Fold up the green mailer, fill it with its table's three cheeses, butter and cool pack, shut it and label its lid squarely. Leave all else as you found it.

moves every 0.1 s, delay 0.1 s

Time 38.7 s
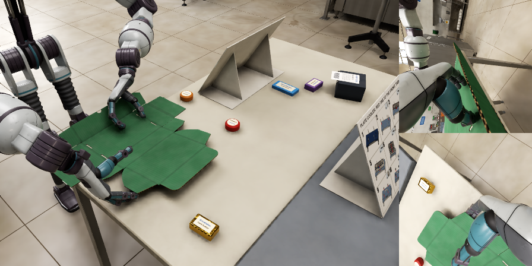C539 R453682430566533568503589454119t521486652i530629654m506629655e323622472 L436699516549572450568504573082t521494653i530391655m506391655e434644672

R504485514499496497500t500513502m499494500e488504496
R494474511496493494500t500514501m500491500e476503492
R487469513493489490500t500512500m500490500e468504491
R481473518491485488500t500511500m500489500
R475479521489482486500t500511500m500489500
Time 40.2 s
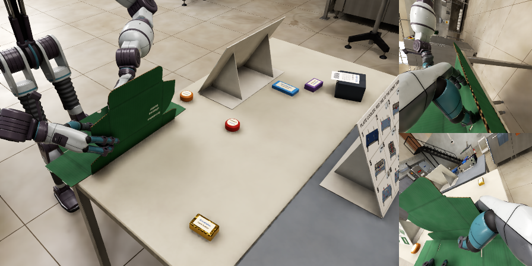C539 R424671463549546573575520437045t523538650i530609658m506599653e270640479 L436699516548572450568504573082t521494653i530391655m506391655e435644672

Ri500489498m500487499
Rt500504499i500493497
Rt498469506i500498497m500507502
Rt498468506m500511502
Ri500501499m500511501 Li506496500
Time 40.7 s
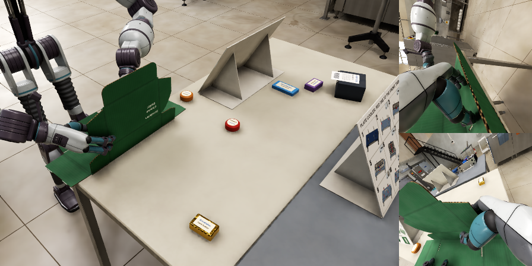C539 R424672463549546574575521437044t522533652i530598655m506596654e270640479 L436699516548572450568504573082t521494653i530391655m506391655e435644672

Rm499505500
hold
R498504502499500498500m500498500
R490511511494499493500m500496500 L499513500
R482518520490499488500 L499514500
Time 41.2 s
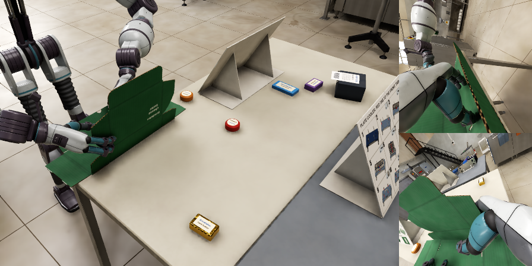C539 R424672463550546573575518437065t522517653i530601655m506603655e270640479 L436699516548572450569504573082t521494653i530391654m506391655e435644672

R479521522489500486500i500497500m500497500 Li507497500
R480521520490500486500m500496500
R483520517492500488500
R486520515493500489500m500495499
R488519512492500489500i500501500m500495499 Li507496501
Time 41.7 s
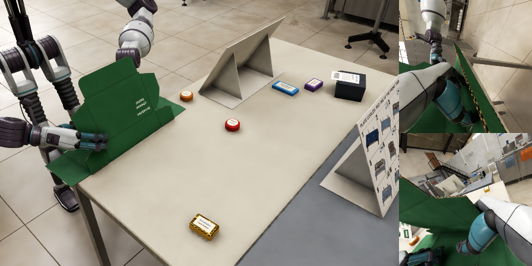C539 R415681473560547564576489436063t522516653i530598655m506602655e257650493 L436699516548572450569505573082t521494653i530391654m506391655e435644672

R489520509492500489500m500495499
R490518506493500490500
R492516503494500491500
R496510501
hold
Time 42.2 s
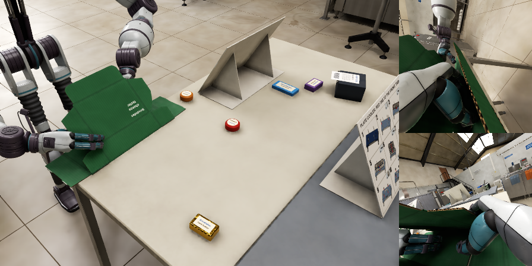C539 R410688476569544558572467439063t522516653i530599655m506600654e255663512 L436699516548572450569505573082t521494653i529391655m506391655e435644672

Li508496500
hold
R499505500500500500500m499495500
R497509503499500498500
R496513505498500498500
R495514505499500499500
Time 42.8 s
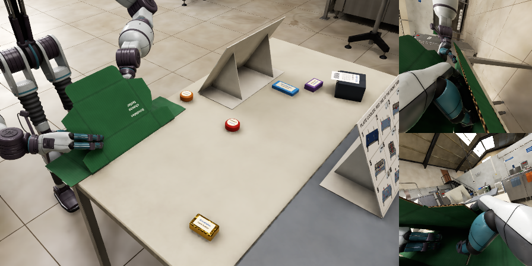C539 R410689477570544557572464440064t522516653i530599655m507601655e256665516 L436699516548572450568505573082t521494653i530391655m506391655e434644672

R496512504m498492499
R498510503m498489499
R502506501503499503500m497486499
R507496496506499508500m497485498
R514486492510499514500i500499500m497484498 L500513500506501498500
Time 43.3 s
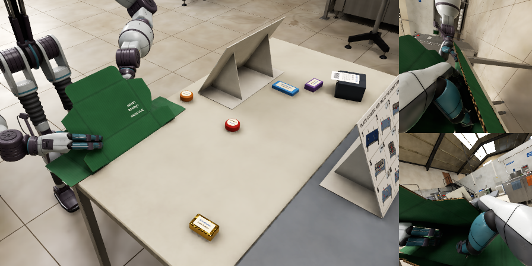C539 R409690478570543556571462440066t522516653i530600655m506605655e256665517 L436699516549571450568505573082t521494653i529391655m506391655e434644672

R519479487514500518500m498486498e498457428
R522475482516500520500e508452426
R525472476516500520500e520453434
R527473470515500521500m500499500e532459445 Li508496500
R529474462515501521500m500502501
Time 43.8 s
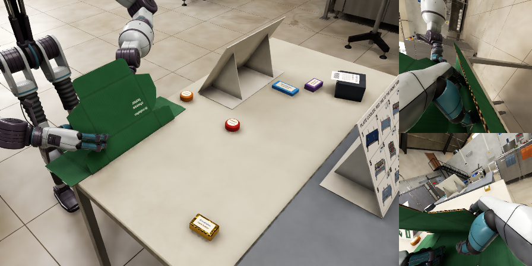C539 R419678470556546569577501436058t522516653i530599655m504590653e262644485 L436699516549572450569504573082t521494653i530391655m506391655e435644672

R528479456514501520500m501505501
R526485452512500518500m502507501
R520492450510500515500m502506501
R510498451507500510500
R499502454504500507500m500502500
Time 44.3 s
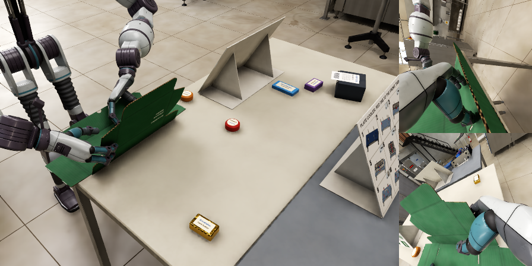C539 R429669450544543579572536441061t522517654i530599655m506597654e282634472 L436699516548572450569504573082t521494653i530391654m506391655e435644672

R489503458 Li508497501
R486503465500501502500
R490504480
R497502493
hold
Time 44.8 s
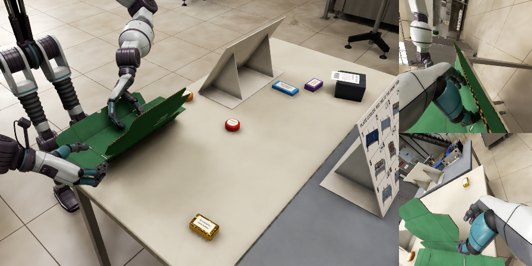C539 R425670432541542581569543442062t522517653i530599655m506599654e290629469 L436699516548572450569504572082t521494653i530391655m506391655e435644672

Li508496500
hold
hold
R500503498
hold
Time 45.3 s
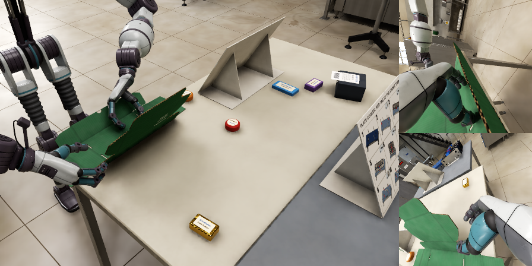C539 R424670432541542581569543442062t522517653i530599655m506599654e289629469 L436699516548572450569504572082t521494653i530391655m506391655e435644672

hold
hold
R501517491495500495500t500503500i500497500m500498500e502504504
R502532484490499489500t500506500i500494500m500494500e506513511
R507543488486499485500t500509500i500491500m500491500 Li507497500
R514544498484500483500t500511500i500490500m500489500
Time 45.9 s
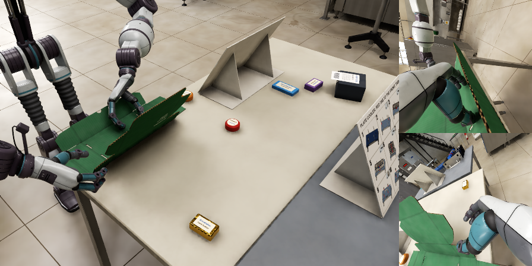C539 R425677428545546577573530439054t522520654i530595655m506595654e292633473 L436699516548572450569504572082t521494653i530391655m506391655e435644672

R517541511485500483500t500504500i500494500m500495500
R515537519487500486500t500503500i500496500m500496500 L500514501i507496500
R510525516492501492500m500499500
R504511506497501497500t500508498i500494498m500497499
Rt500502500i500499500m500499500 Li507497500
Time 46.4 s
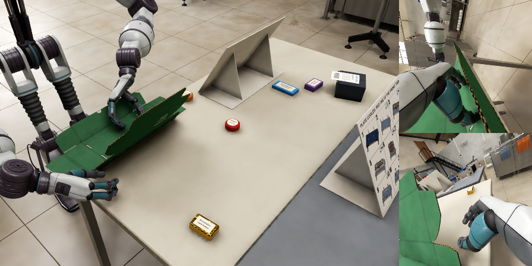C539 R432694433555551567577501436039t522528654i530586655m506587654e296645483 L436699516548572450569505572082t521494653i530390655m506391655e435644672

Rt500504499i500497500m500499500
Rt500508498i500495499m500497499
Rt500499500i500502500m500500501
R501502500m500501501
hold
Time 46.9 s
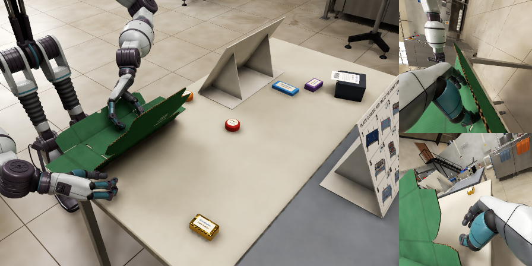C539 R432694433555550566577500436029t522534652i530583654m506585654e296645483 L436699516548572450569504572082t521494653i530390654m506391655e435644672

hold
hold
R507501507 L499513501
R511500516501500500500 L499511501
R501496521503500502500
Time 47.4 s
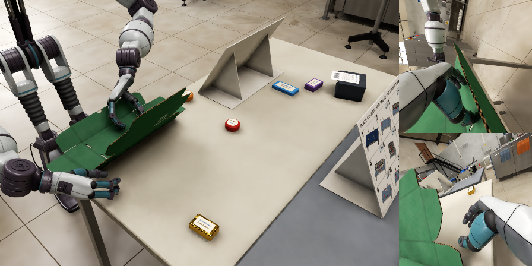C539 R434693436555550567577501436035t522531653i530586654m506586655e296646484 L436699516548572450569504573082t521494653i530390654m506391655e435644672

R486492521505500504500e469500496
R479492521508500505500e466498494 Li507498501
R482497523511500505500e473498497
R491502524514501506500 L499512500
R500502524515501507500
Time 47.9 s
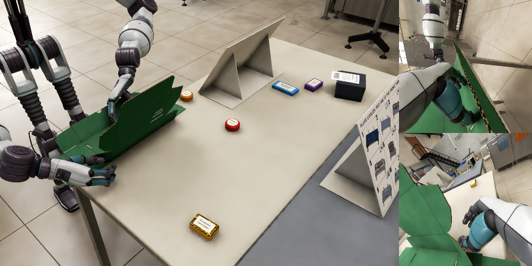C539 R427690447552545572576514436035t521531653i530586654m506586655e284646483 L436698516549572450569504573082t521494653i530391655m506391655e435644672

R508504525514501506500t500499501 Li506497500
R512504526512502503500t501500501i500499500m500497500
R512505529509502500500t501504500i500496500m500494499 Li506497500
R509504529505502496500t501508500i500492500m500491499
R507503526501501493500t501500500i500490500m500495500 L500512501
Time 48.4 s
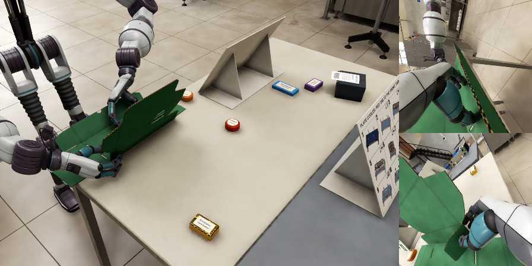C539 R432691462553531579573530439026t521535653i530582655m506580654e283649487 L436699516548572450569504572082t521494653i530391655m506391655e435644672

R505503522497501490500i500496500m500496500
R504502515495501490500i500502500m500495500
R502502509495500492500t501506499i500496499m500499500
R501501502497500495500t502519496i500488497m500496498
R501502500
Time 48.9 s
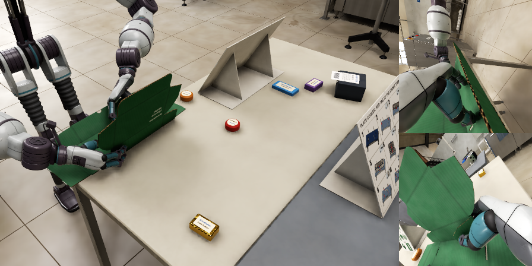C539 R433691468557529576576516437022t521535653i530579655m506576655e282655494 L436699516548572450569504572082t521494653i530391655m506391655e435644672

R500502498501500501500t500500499i500500499m500499500 Li505497500
R499501495502500503500t499486503i500508502m500503502
R494500487501500505500i500508502m500504502 Li505498500
R489500478499499506500t499491502i500506501e495486482
R486497471496498506500t499496500i500503500m500502500e494482478
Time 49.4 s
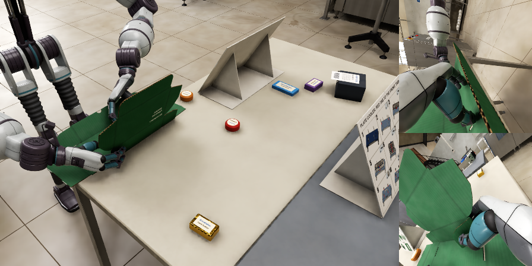C539 R432691466556530577575519437026t522533654i530581655m506577655e281654493 L436699516548572450569504572083t521494653i530390654m506391655e435644672

R485494468494498505500t500496500i500504500m500503500e493481478
R483490468490498504500t500496500i500504500m500504500
R479485471488498503500m500504500
R467480481490499501500t500500499m500506500
R455477492495499500500t500502499m500504499
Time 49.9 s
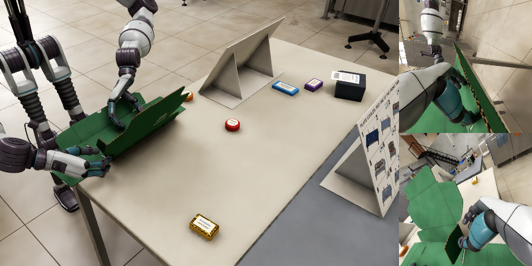C539 R422686451551546573576515437036t521528654i530586655m506582655e276645483 L436699516548572450569504572082t521494653i530390654m506391655e435644672

R447477498498499499500 Li506499501
R447475500498499499500t500502500
R446480505498499499500
R446483510498499499500e441477503
R445489515498499499500
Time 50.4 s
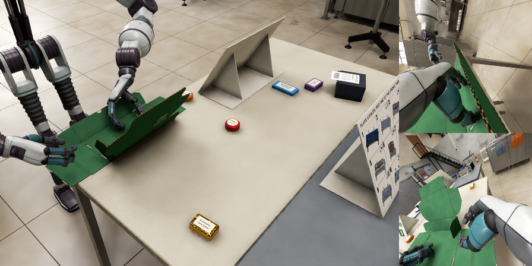C539 R392674453552551569576510436035t521530653i530586655m505585654e242634482 L436699516548572450569504572082t521494653i530391655m506391655e435643672

R446491519498499499500
R446494522499499499500
R448496524499499499500e447467511
R457505531499499499500e456472512
R471517539498499499500e468485515
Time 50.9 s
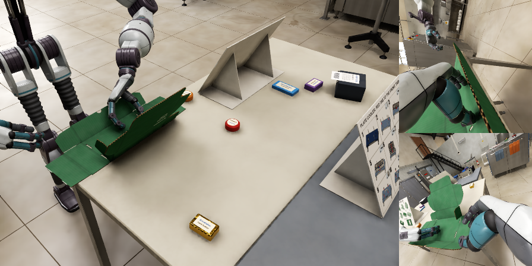C539 R368670463552553567576506436035t521531653i530586655m505585654e219621487 L436699516548572450569504572082t521494653i530391655m506391655e435643672

R488529545498499499500e483505518
R501534546498499499500e495516517 Li506498500
R508538545498499499500e502522516
R509538542498500499500
R506544535
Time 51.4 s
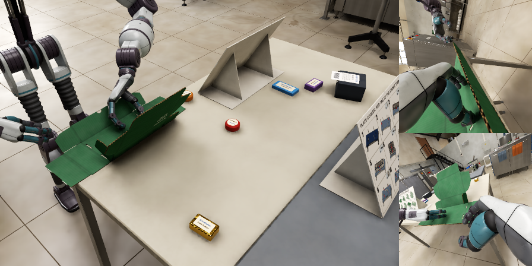C539 R366688488553556564577501436035t521531653i530586655m505585654e211625496 L436699516548572450569504572082t521494653i530391655m506391655e435644672

R504546526499500500500
R502532513
R501513504
hold
hold
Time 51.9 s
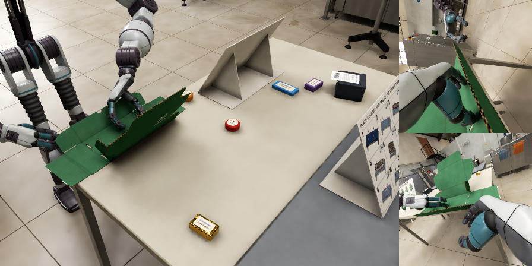C539 R367700495553556564577500436035t521531653i530586655m505585654e214634503 L436699516548572450569504572082t521494653i530391654m506391655e435644672

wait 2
R501500499
R501499499
hold
R500500499
hold
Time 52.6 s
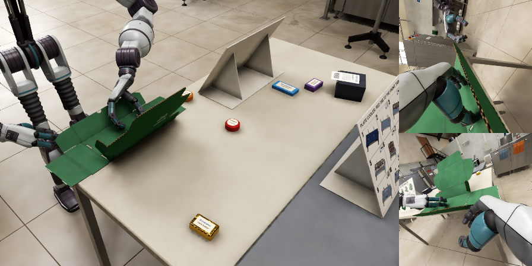C539 R367700495553556564577500436035t521531653i530586655m505585654e214633503 L436699516548572450569504572082t521494653i530391654m506391655e435644672

Li505499501
hold
R500503499
R505500495499500498500
R516490487497500496500
R525481482494500492500
R528480482491500489500 Li506498500
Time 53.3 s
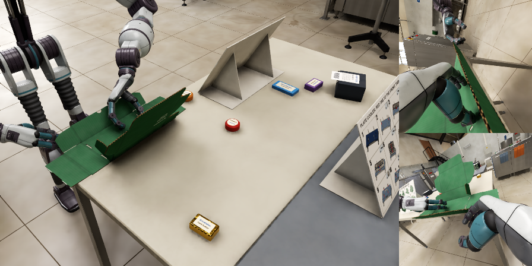C539 R370697492555556562577495436035t521531653i530586655m505585654e215636504 L436699516548572450569504572082t521494653i530391655m506391655e435644672

R527485489490500486500i500499499
R528487496489500484500
R528491505491500485500
R528496512495500490500i500502500e525530529 Li506498500
R529499516499499494500t500502500i500500501m500497500e523520514
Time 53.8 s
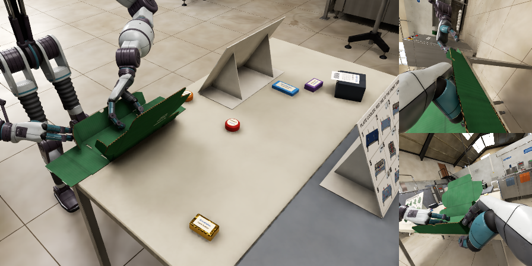C539 R384690488568551553572466440033t521531653i529581653m505585654e226653519 L436699516548572450569504572082t521494653i530391655m506391655e435644672

R532500517503498497500t500506500i501498501m500494500e524514502
R530502515506498501500t500509500i501502500m500491500e521504486 Li506498500
R528501510508499507500t500511500i500503500m500490500e515486460
R521501506509500511500t501504499i500497500m500501500e509473445
R512501501509501512500t501502498i500493499m500503499e506470448
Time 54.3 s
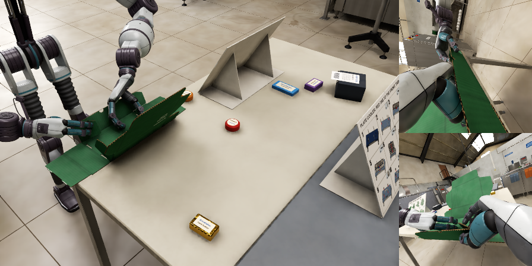C539 R400689496565548559575476438023t520537654i530584654m505576654e237654509 L436699516549572450569504572083t521494653i530390654m506391655e435644672

R505502499506501509500t502505498e504477464
R503501499503500505500t502510498i500492499m500496499e502488482
R500501499500500501500t501506499i500497500m500497500
R499501499498500498500t500501500i500502500m500500501 Lt501499500
R495500495497500496500t500498500i500505500m500503500
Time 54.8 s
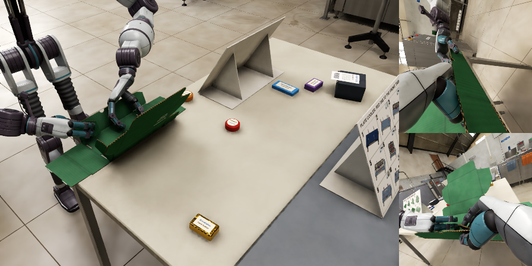C539 R401690496561550562576485437020t521537653i530576654m505577654e238648500 L436699516548572450569504572082t521493653i530391654m506391655e436643672

R487499488497500495500t500498500i500504500m500504500 Li505499501
R479498482497500497500t500499500i500503500
R474497479496501499500t500499500i500502500m500502500
R473493477497501502500t500497500i500503500m500503500e477480491
R473490475499501506500
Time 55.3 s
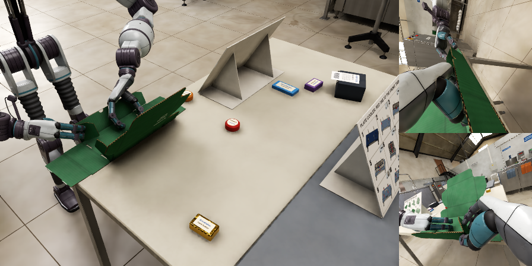C539 R391688489564551558575477438028t520534653i530583654m505581654e232650507 L436699516548572450569504572082t522493653i530391655m506391655e435644672

R476485472498499505500m500503500
R479486471492495499500t501499500
R482486470486491492500i500500501m500502501
R485487469482488487500
R487490469480486485500
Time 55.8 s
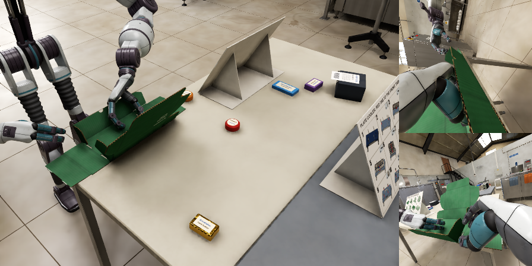C539 R378680473561559553579463451034t521531653i530585655m505585654e225645506 L436699516548572450569504572082t522493653i530391655m506391655e435643672

R488493469478486484500i500501500
R489498470478486484500i500501500e526519506
R490509473479486485500e530516501
R493520476479486485500t500499500e535515498 Li506499500
R495527480478486485500e538514496
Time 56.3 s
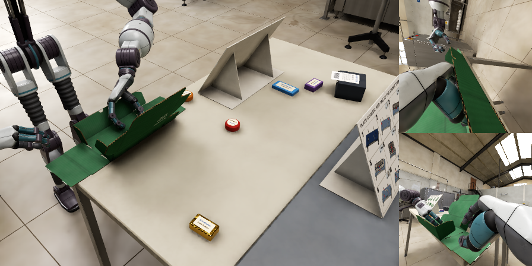C539 R372682459565561544571431491034t521531653i530586655m505585655e239655510 L436699516548572450569504572082t522493653i530391655m506391655e435643672

R497532484478486485500e538510492
R497533486478486485500e538507488
R499526489482488488500e531502487
R500516494
R501505498497497499500
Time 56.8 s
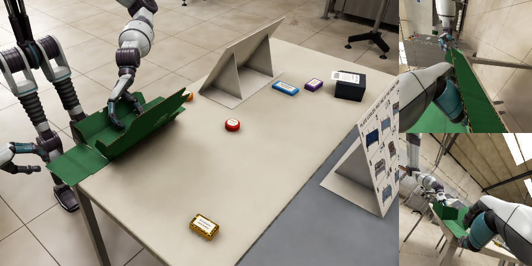C539 R370694453571560538553420527035t521530653i530586655m505585655e253659507 L436699516548572450569504572082t522493653i530391654m506391655e435644672

R501502500
Li506499501
R504507501
R509518506
R516523510
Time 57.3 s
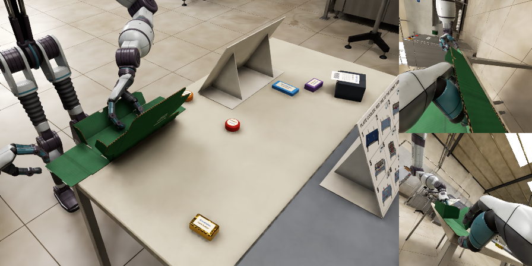C539 R371698454570560538553420529035t521530653i530586655m505585655e256659506 L436699516548572450569504572081t522493653i530391655m506391655e435644672

R522516513
R521502510499500501500
R513489507498499503500
R506477503497497505500
R505467503496496508500e483486483
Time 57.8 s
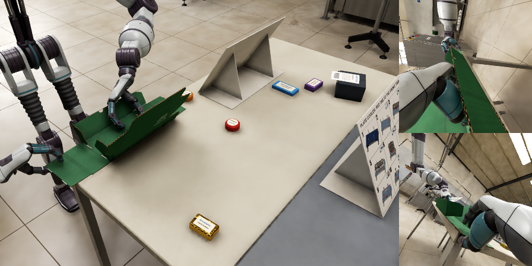C539 R379697459567564538555423531035t521530653i530586655m505585655e259660507 L436699516548572450569504572082t522493653i530391655m506391655e435644672

R510459505494495509500e485482476 Li507499500
R516454509493493510500
R522454513493491510500
R527457517494490510500t501502500
R531464520494490509500
